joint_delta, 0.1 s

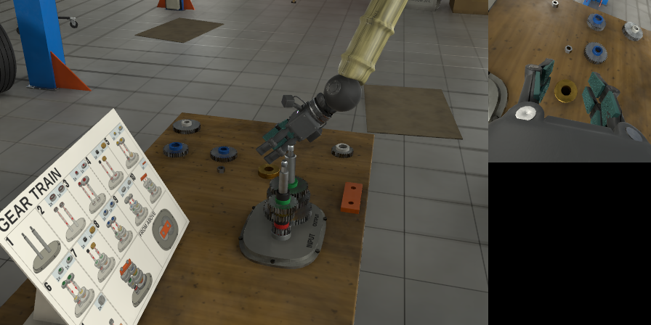R joints 146 22 7 122 -139 -33 -46, 774 -327 83, 69 -19 -70, -28 -96 -1, 63. Torso joints 510. Base. Camera 885 859 688, -3 -88 -48, -100 3 1

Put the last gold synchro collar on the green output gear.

R495505496490493504498500 B500500500
